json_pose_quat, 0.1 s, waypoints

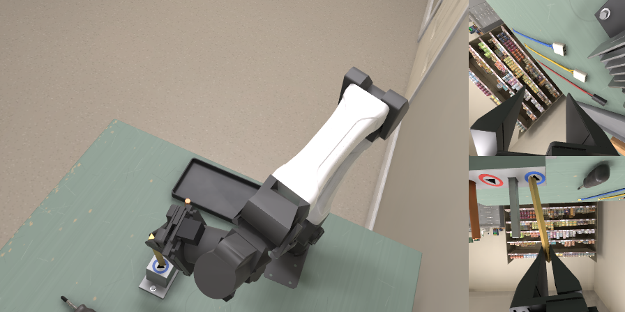R 283 -105 163, 94 -6 -34, 0 99 -16, 11. L 285 322 115, 83 -26 -50, -12 78 -61, 75. Camera 132 216 845, 11 -62 -78, -93 -34 15
{"right": {"position": [0.283, -0.105, 0.163], "rotation": [0.569, -0.043, 0.818, -0.067], "gripper": 0.011}, "left": {"position": [0.285, 0.322, 0.115], "rotation": [0.430, -0.205, 0.841, -0.258], "gripper": 0.075}}

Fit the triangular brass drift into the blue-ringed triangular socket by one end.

{"right": {"position": [0.285, -0.101, 0.160], "rotation": [0.569, -0.041, 0.818, -0.070], "gripper": 0.001}}
